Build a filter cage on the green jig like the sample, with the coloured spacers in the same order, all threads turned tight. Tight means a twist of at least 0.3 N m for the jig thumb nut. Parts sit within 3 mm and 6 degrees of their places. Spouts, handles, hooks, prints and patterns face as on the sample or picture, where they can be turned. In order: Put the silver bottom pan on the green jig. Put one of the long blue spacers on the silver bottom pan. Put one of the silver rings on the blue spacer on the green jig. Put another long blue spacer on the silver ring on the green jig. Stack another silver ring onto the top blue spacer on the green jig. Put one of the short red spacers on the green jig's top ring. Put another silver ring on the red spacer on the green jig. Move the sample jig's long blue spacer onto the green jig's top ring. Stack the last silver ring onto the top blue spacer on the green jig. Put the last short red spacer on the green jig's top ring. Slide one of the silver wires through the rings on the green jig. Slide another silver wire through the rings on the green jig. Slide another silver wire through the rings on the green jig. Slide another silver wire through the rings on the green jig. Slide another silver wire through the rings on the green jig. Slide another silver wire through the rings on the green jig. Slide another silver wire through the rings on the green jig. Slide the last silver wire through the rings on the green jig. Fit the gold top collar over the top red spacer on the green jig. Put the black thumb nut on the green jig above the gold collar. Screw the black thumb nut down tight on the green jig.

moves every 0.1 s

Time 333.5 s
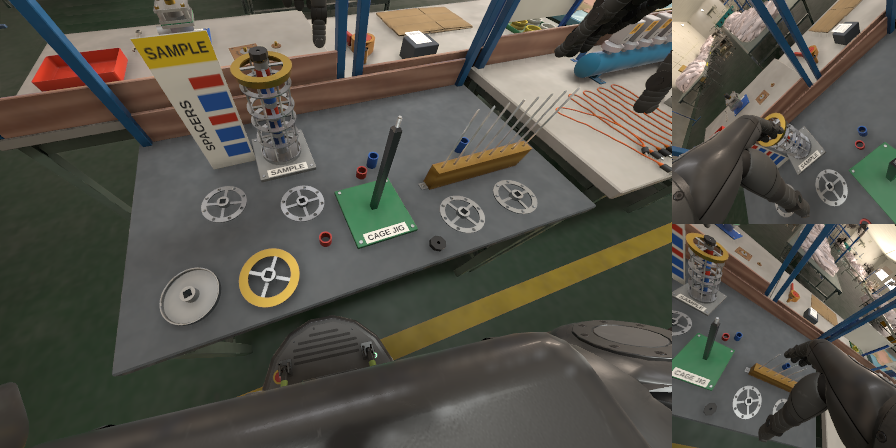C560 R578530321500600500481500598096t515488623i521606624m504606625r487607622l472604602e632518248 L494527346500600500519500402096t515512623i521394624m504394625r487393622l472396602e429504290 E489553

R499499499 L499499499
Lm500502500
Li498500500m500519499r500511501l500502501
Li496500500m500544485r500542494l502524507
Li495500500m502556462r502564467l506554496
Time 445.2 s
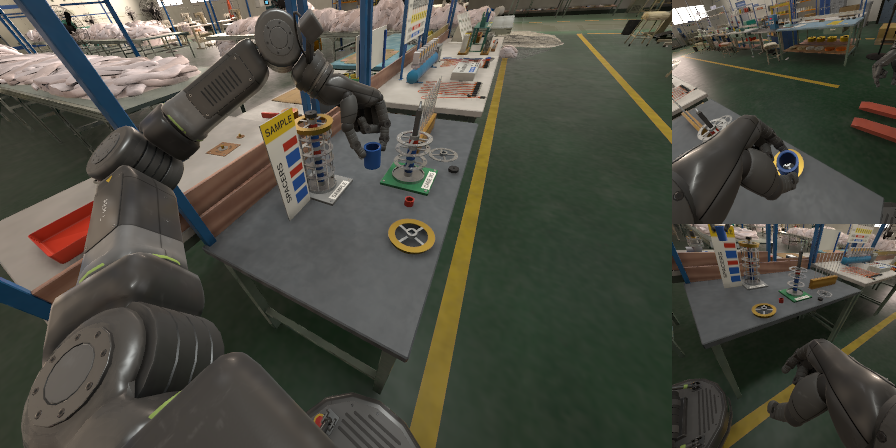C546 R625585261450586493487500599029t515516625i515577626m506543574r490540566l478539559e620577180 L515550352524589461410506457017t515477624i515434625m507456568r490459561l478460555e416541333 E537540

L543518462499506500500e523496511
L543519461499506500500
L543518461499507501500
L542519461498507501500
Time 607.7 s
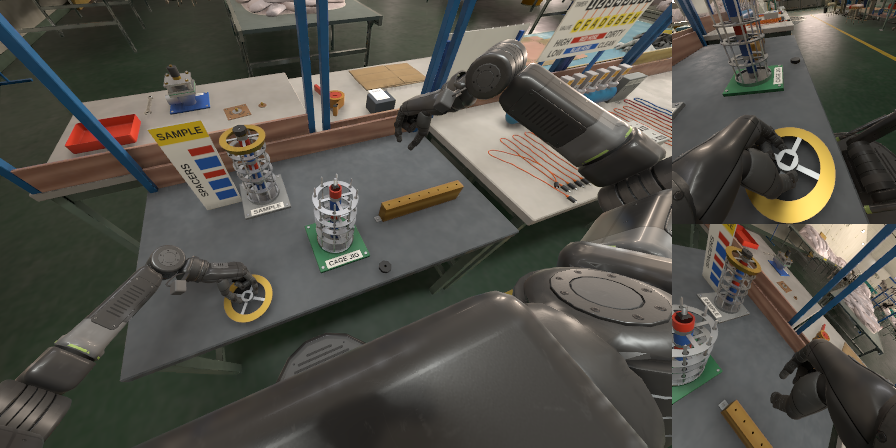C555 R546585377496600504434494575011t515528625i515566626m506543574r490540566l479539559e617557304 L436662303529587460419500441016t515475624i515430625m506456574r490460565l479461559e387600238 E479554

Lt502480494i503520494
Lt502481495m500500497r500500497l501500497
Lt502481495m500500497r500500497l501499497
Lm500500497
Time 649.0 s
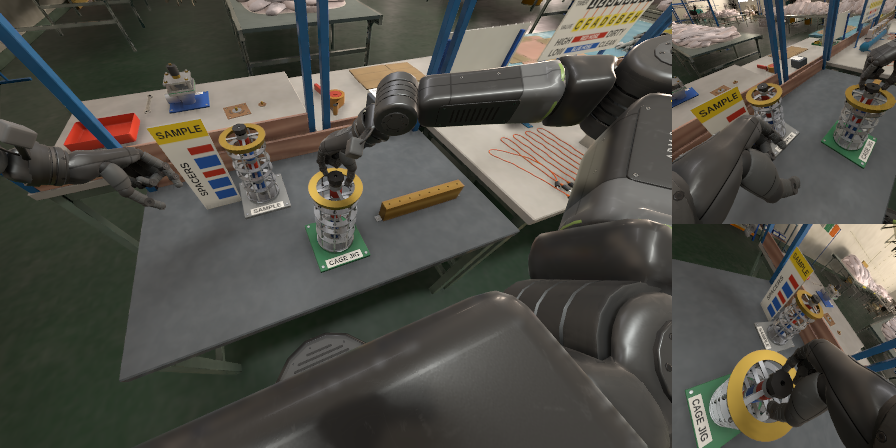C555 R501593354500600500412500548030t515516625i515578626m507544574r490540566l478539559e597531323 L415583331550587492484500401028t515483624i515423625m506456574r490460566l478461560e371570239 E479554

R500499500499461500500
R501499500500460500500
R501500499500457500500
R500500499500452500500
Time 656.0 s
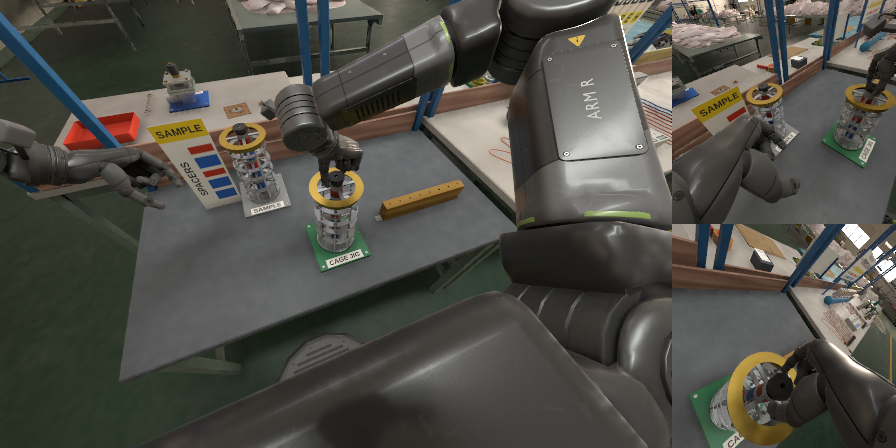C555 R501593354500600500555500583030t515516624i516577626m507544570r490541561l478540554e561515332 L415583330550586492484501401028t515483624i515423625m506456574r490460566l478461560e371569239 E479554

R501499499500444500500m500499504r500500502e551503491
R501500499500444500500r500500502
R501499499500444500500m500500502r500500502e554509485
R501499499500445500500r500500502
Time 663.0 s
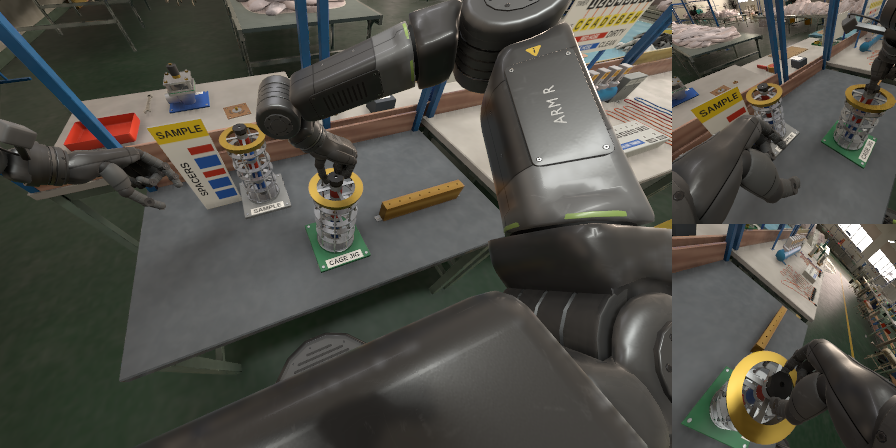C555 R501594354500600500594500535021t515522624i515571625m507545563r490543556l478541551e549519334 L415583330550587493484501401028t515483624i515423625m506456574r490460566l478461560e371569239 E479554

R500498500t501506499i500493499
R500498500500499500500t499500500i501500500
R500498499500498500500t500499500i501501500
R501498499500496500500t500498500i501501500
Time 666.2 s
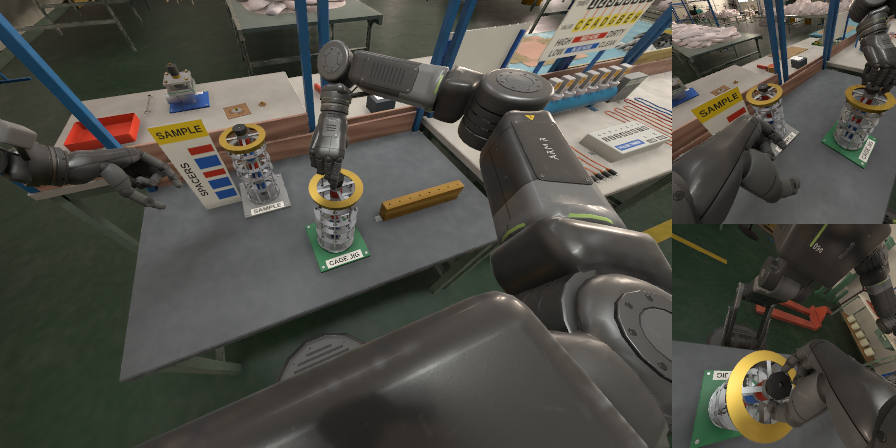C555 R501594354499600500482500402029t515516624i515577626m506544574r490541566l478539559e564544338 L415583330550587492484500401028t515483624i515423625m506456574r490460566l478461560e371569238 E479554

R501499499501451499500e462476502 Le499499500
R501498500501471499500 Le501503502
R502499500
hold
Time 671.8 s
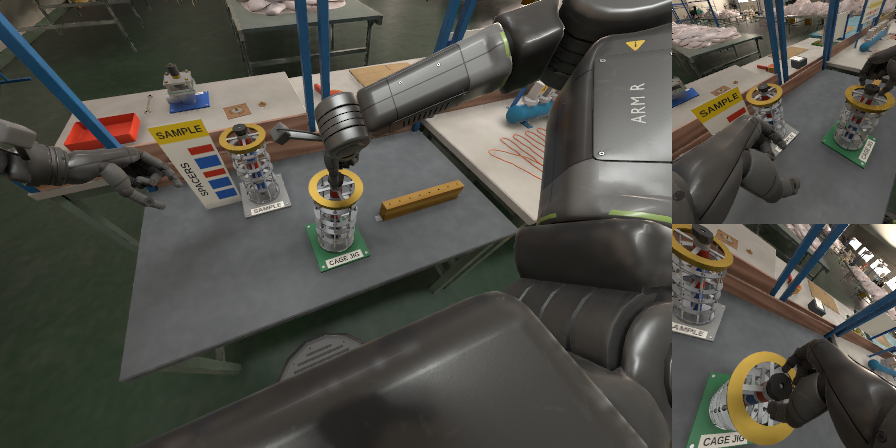C555 R501594354500600500505500600030t515516624i515578625m506543573r490541564l478540557e574516329 L415583330550587493484501401028t515483624i515423625m506456574r490460566l478461560e371570239 E479554

R501500499500445500500r500500502
R501499499500448501500
R502499500500453501500r500500501l501500501e535511486
R502499500499458501500
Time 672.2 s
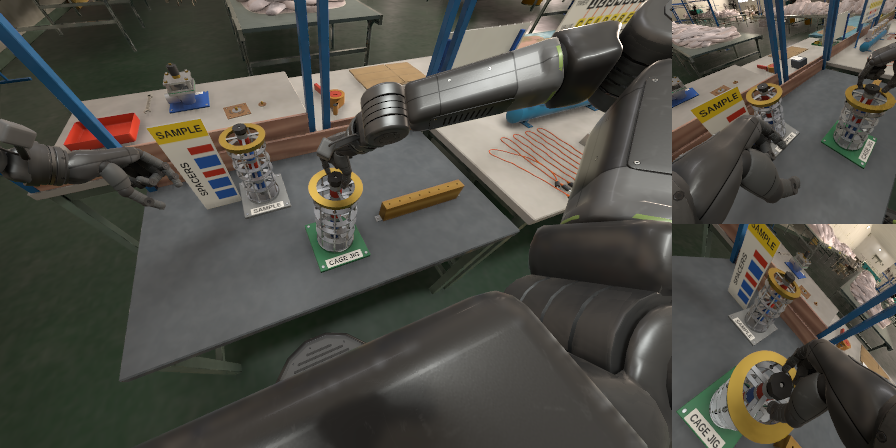C555 R501594354500600500433500575030t515516624i515578625m506543574r490540566l479540559e591521324 L415583331550587493484501401028t515483624i515423625m506456574r490460566l478461560e371570239 E479554

R501499500500461500500
R500499500500463500500e511518499
R500499500501463500500e510530503
R500499500500462501500e506539507
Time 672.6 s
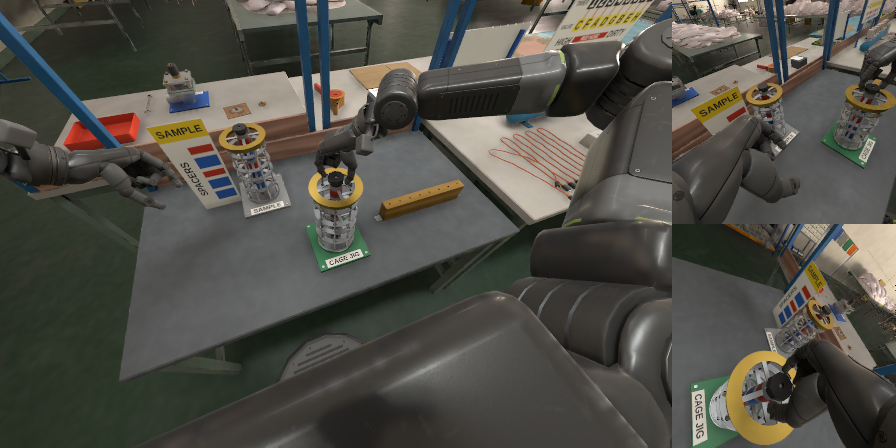C555 R501593354501600500406500533030t515516624i515578625m506543574r490540566l479540559e596527323 L415583331550587492484500401028t515483624i515423625m506456574r490460566l478461560e371570239 E479554

R501499500500461501500e500537509
R502499499500458500500
R501499499500453500500
R500499498500448500500
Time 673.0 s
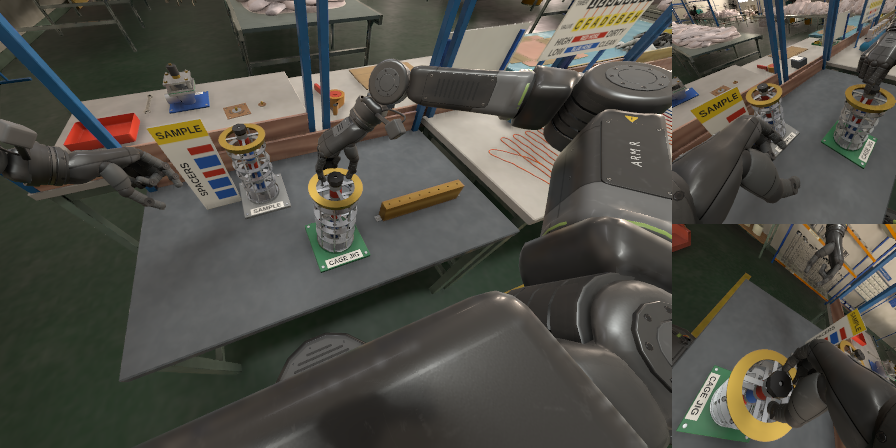C555 R501594354500600500403500475030t515516624i515578625m506543574r490540566l479540559e593538327 L415583331549587493484501401028t515483624i515423625m506456574r490460566l478461560e371570239 E479554

R499499498500445500500e462510521
R500499499501444500500
R500499499501443500500e451503519
R500499499500443500500
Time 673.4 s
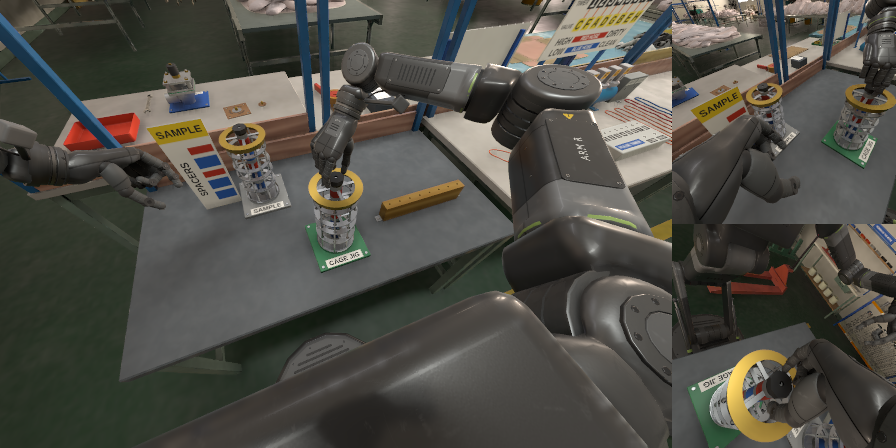C555 R501594354500600500447500415030t515516624i515578625m506543574r490540566l479540559e578542334 L415583330550587492484500401028t515483624i515423625m506456574r490460566l478461560e371570239 E479554

R500499499500443500500e448499513
R501499499500443499500
R501499499501443499500e453489506
R501499499501452499500e462483502
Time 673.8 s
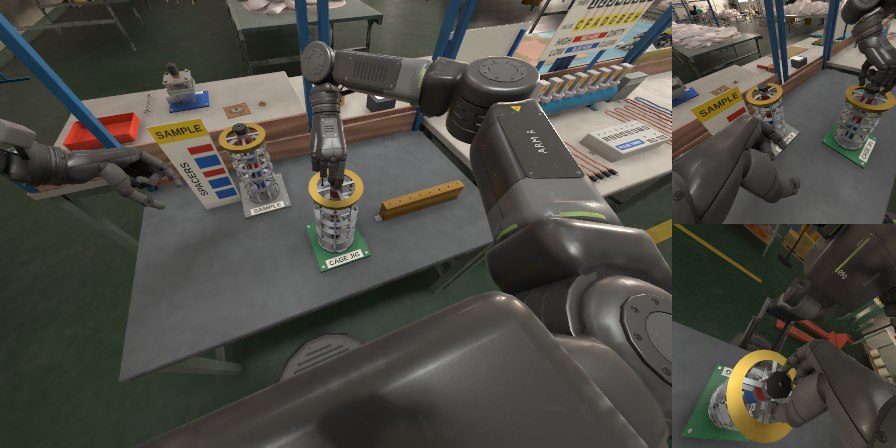C555 R501593354499600499519500402030t515516624i515578625m506543574r490540566l479540559e559541338 L415583330550587492484500401028t515483624i515423625m506456574r490460566l478461560e371569239 E479554

R501499499501472499500
R502499499501489499500
hold
R502499500500500500500
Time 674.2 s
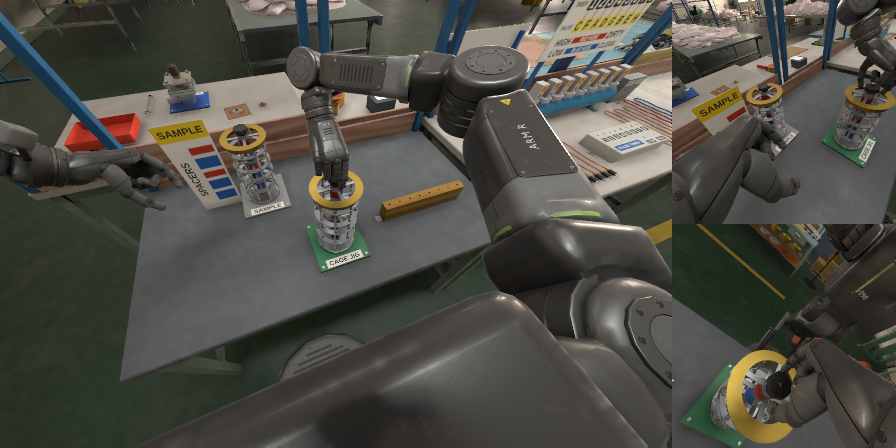C555 R501594354500600500536500407030t515516624i515578625m506543574r490540566l479540559e554538338 L415583330550587492484501401028t515483624i515423625m506456574r490460566l478461560e371570239 E479554

hold
Rt500502500i500498500
R501499499500501500500t500505500i500495500
R502499499500502500500
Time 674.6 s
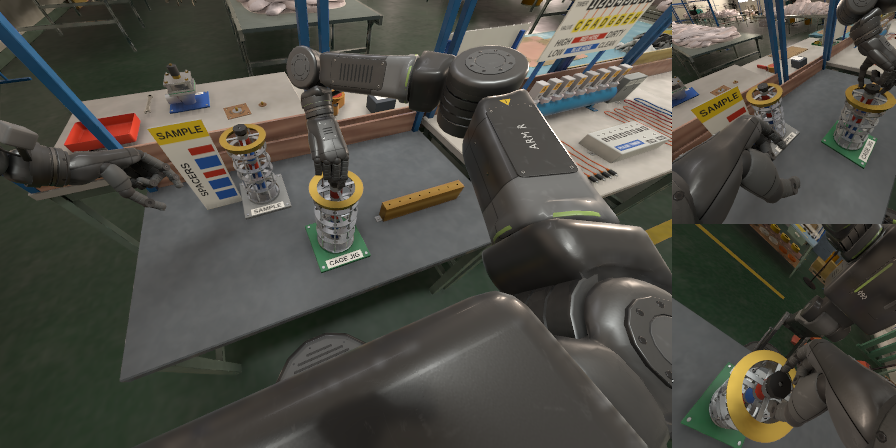C555 R501594354500600500535500406026t515518624i515575625m506543574r490540566l479540559e554538338 L415583330550586492484501401028t515483624i515423625m506456574r490460566l478461560e371570239 E479554

R502499500500506500500t500504500i500495500
R501499500501511500500t500504500i500495500e506498499
R501500500501525500500i500499500
R501500499501542501500t500499500i500499500e530499497
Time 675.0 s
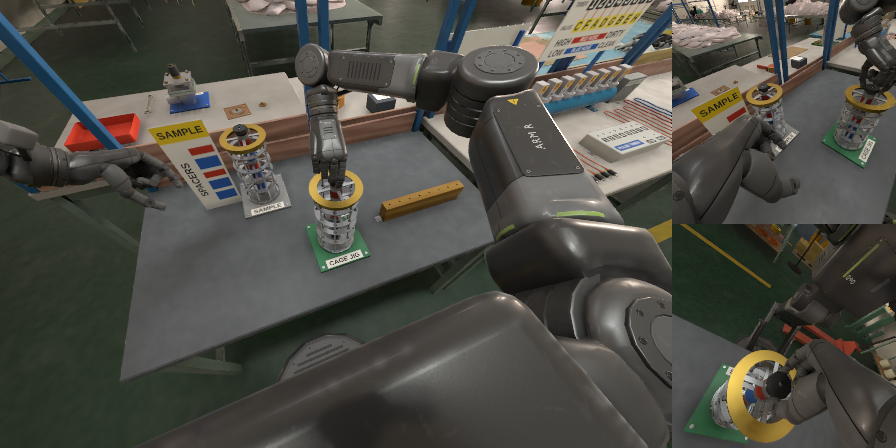C555 R501594354500600501512501401022t515521624i515574626m506543574r490540566l479540559e557538338 L415583330550587493484501401028t515483624i515423625m506456574r490460566l478461560e371570239 E479554

R501500499500553501500t501505499i501492498r500500499
R502499499500556501500t501512498i501485497m500500497r500500497l500500498e547501492
R501498500500556501500t502519496i502480495e549498488
R501498500500557501500m500500497r500500497l500500497
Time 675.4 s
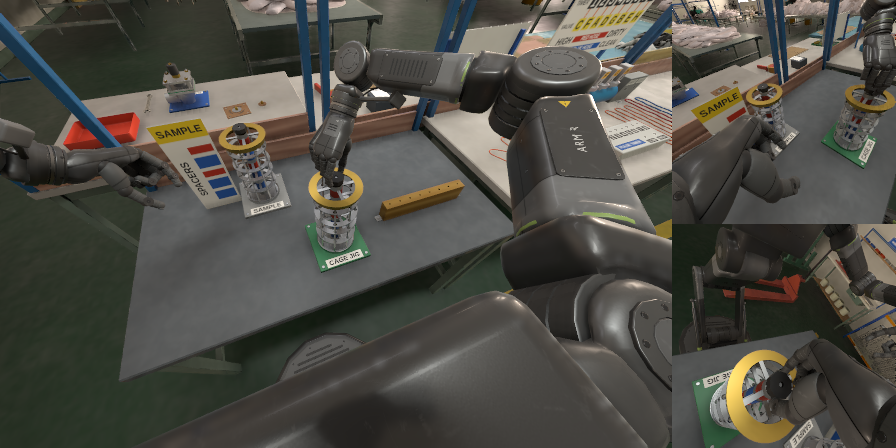C555 R501594354501600501441501420021t514522624i515572625m506543571r490540563l479540557e574538335 L415583330550587493484501401028t515483624i515423625m506456574r490460566l478461560e371570239 E479554

R501498500500557501500t503518496m500500497r500500497e548492481
R501499499500556501500m500500497r500500497l501501498
R501498499500554501500m500500497r500500497l501501498
R501498499500551501500m500500497r500500497l500501498e528484481
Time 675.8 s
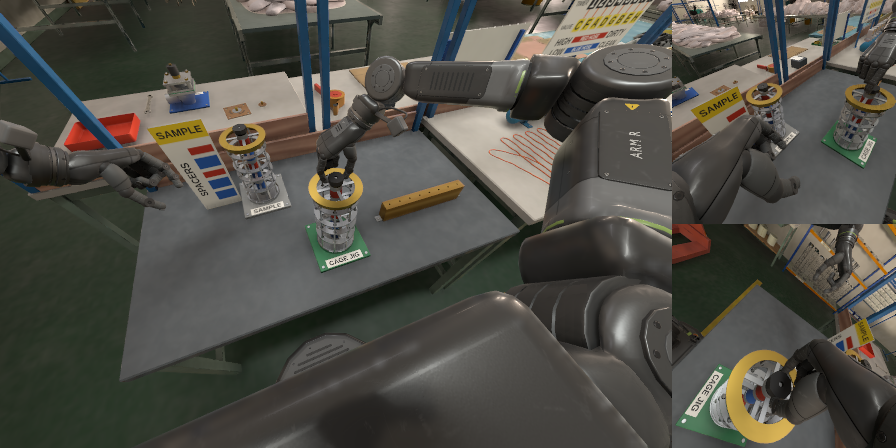C555 R501594354501600500402501481020t515522624i515572625m506543568r490540560l479541555e591534328 L415583330550587492484500401028t515483624i515423625m506456574r490460566l478461560e371570239 E479554

R501498499501545501500e517473483
R500498499501540501500m500500497r500501497l500500498
R500498498500536501500t502515496i502484496m500500497l500501498
R500498498500534500500t502509498i501489498
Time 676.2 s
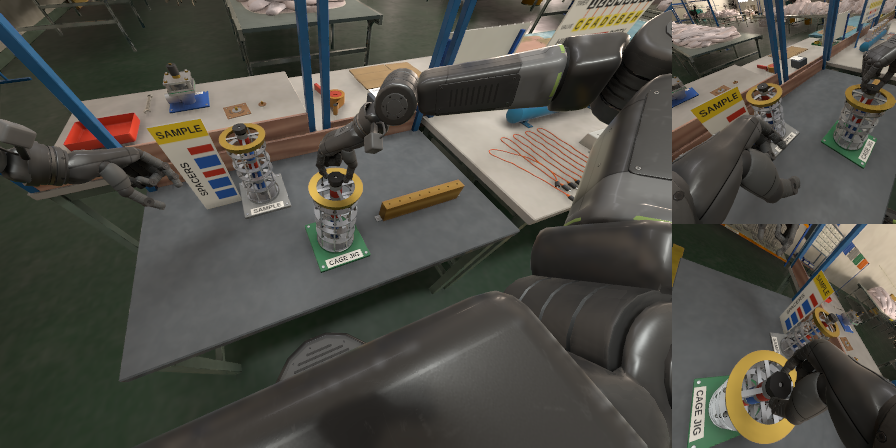C555 R501594354500600500406500534021t514522624i515572625m506543564r490541557l478541552e595524322 L415583330550587492484500401028t515483624i515423625m506456574r490460566l478461560e371570239 E479554

R500499498500534500500i501491498m500501498r499501499l500501498e498490498
R500499498500535500500t502511498i501488498e500507503
R500498499500537500500t503514497i502486497m500502499r500501499e499518508
R500498499500543500500t503516497i502484497m500501500r500502499e488520514
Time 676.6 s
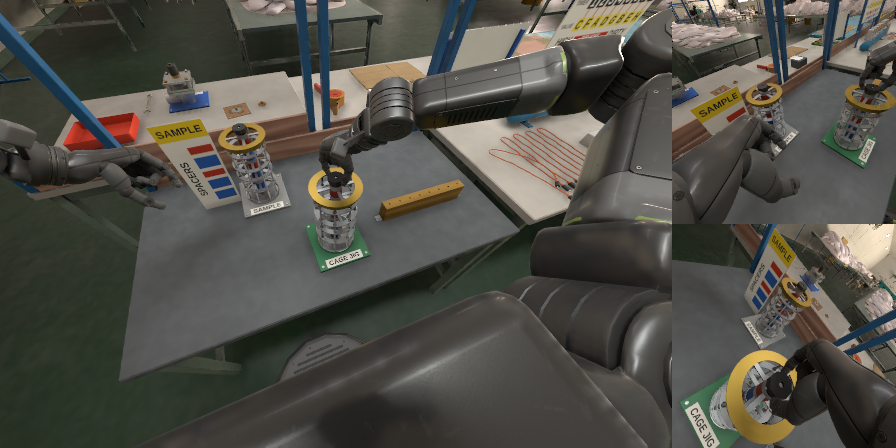C555 R501594354500600500432500573022t514522624i515572625m506545562r490542556l478542551e594524323 L415583330550587492484500401028t515483624i515423625m506456574r490460566l478461560e371570239 E479554

R500498499500550500500t503518496i502482496
R500498499500556500500i502481495
R499498499500558499500t503518496
R499498499501558499500e443490519
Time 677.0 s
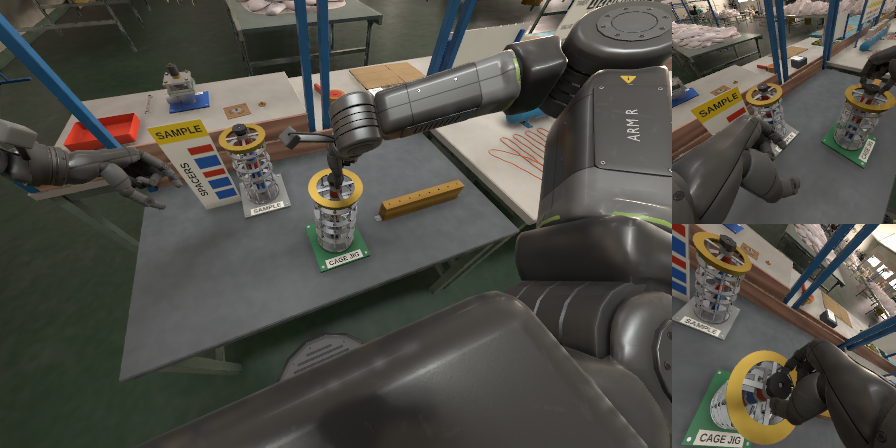C555 R501594354499600499498501600022t514522624i515571625m506545563r490543556l478542551e582526330 L415583331549587492484500401028t515483624i515423625m506456574r490460566l478461560e371570239 E479554

R499498499500557499500e442488514
R500498499500558499500e444490510
R500498499500558499500
R500498499500557499500t505519496e453493503
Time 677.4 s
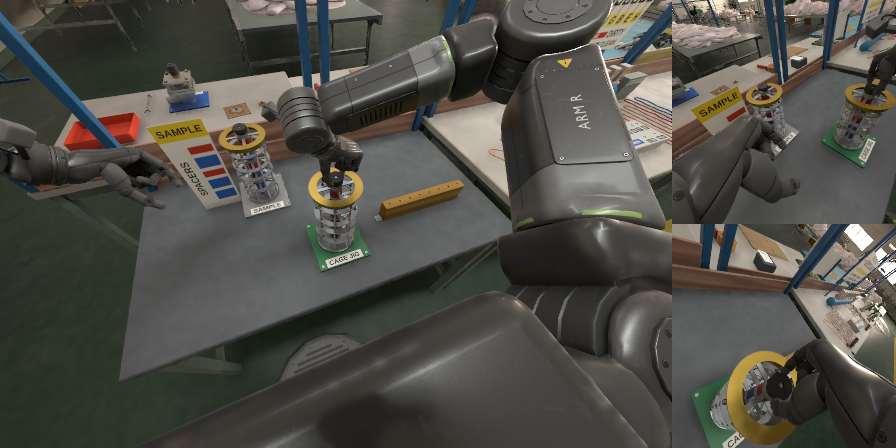C555 R501594354499600500568500573021t511522624i515571625m506545563r490543556l478542551e562523335 L415583331550587492484500401028t515483624i515423625m506456574r490460566l478461560e371570239 E479554

R500498499499556499500e455484497
R500498499500541499500t510519496
hold
R502499499500491501500t515519496
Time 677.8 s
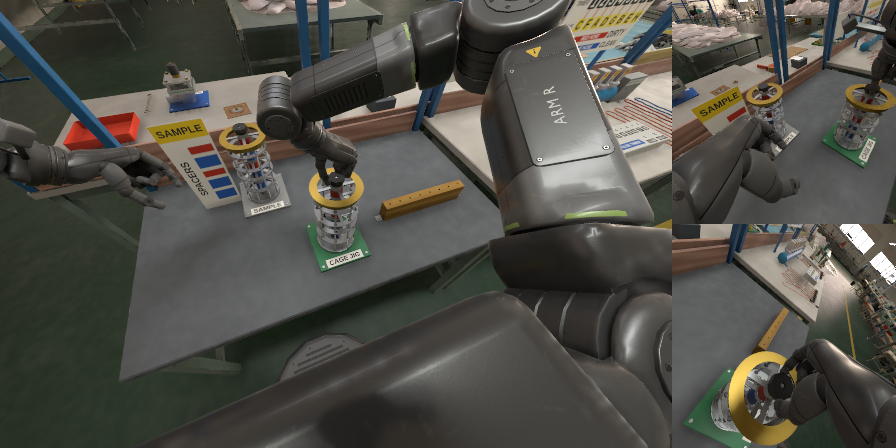C555 R501594354500600501593500538021t507522624i517571625m506545563r490543556l478542551e550519334 L415583330550586492484501401028t515483624i515423625m506456574r490460566l478461560e372570239 E479554

R502499498499487501500
hold
Rt512520495i501483496
R500499500
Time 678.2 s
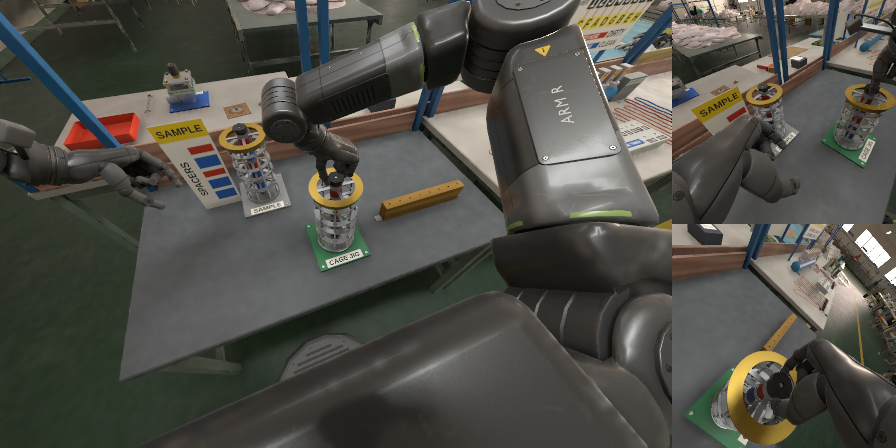C555 R501594354499600500588501548021t512522624i516571625m506545563r490543556l478542551e552519334 L415583330550587493484501401028t515483624i515423625m506456574r490460566l478461560e371570239 E479554

Rt507512498i500490498
R501499500500500500500t501502500i500498500
R501499500500498500500t500499500i500501500
R501499500500497500500t500498500
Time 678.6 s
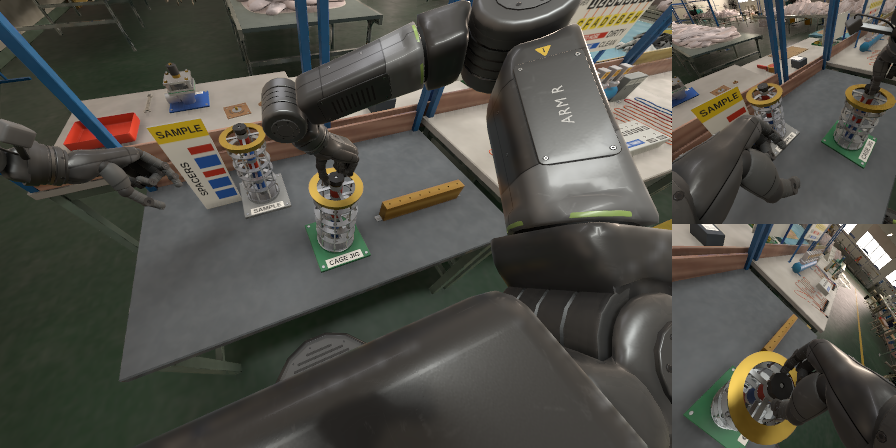C555 R501594354499600500587500550024t511520624i516573626m506545563r490543556l478542551e552519334 L415583330550586492484501401028t515483624i515423625m506456574r490460566l478461560e371570239 E479554

R501499499500494500500t501498500i500501500
R501499499500490500500t501498500i500502500
R501499499500486499500t502496500i500504500m500499503r500498502l500499502
R501499500500484499500t502497500i499505500m500499506r500499504l500499503
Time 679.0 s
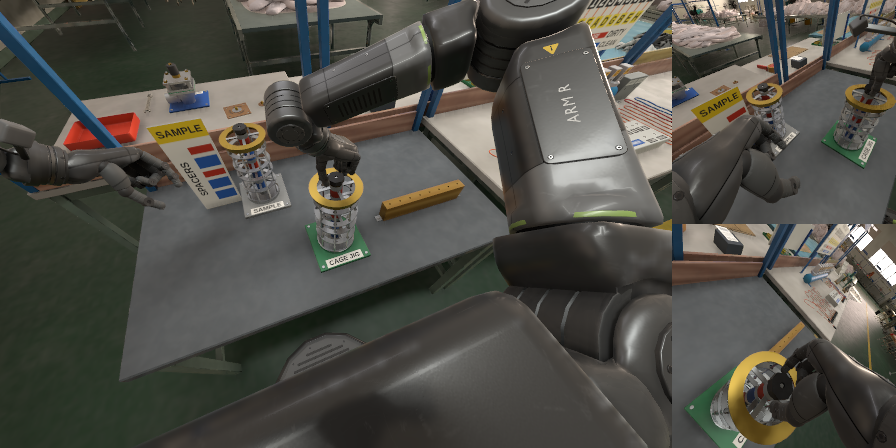C555 R501594354500600500579500562028t512517624i516576626m506545564r490542557l478541552e554518333 L415583330550586493484501401028t515483624i515423625m506456574r490460566l478461560e371570239 E479554

R501500500499478499500t502498500i499503500r500498507l501498506
R501500500499464500500t502499500i499501500m500500506l500499504
R501500499500451500500m500500506r500500504e540498495
R502499499500444501500r500500502l500500502
